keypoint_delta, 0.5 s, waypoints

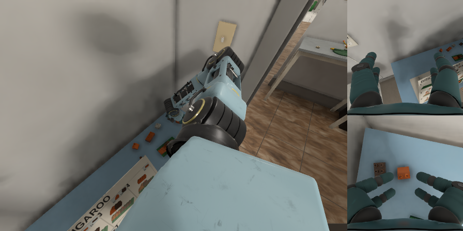R 32 665 529, 20 91 36, 88 0 -47, 38, tips 19 -27 112, 19 27 111, -19 27 112, -19 -27 112. L -435 275 -149, -37 58 73, 88 -1 47, 112, tips 19 66 131, 19 -66 131, -19 -66 131, -19 66 131. Base. Head -67 50. Camera 712, 0 76 64, 100 0 0

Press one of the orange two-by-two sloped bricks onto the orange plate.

R516510531492499501489500517t500500500i500500500m500500500r500500500 L500500500500501500500500500 B500500499 E501500
